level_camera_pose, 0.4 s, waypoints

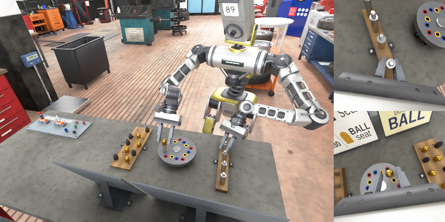R -41 559 600, -22 82 -53, -93 0 37, 38. L 231 637 616, -43 81 -40, -67 0 74, 19. Base. Camera 680, -3 56 83, 100 5 0
R490640400478582447407500537038 L558659404457581460433500574019 B500500500

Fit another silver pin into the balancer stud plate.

R482632408478582447408500538038 L556652404456581461433500575000
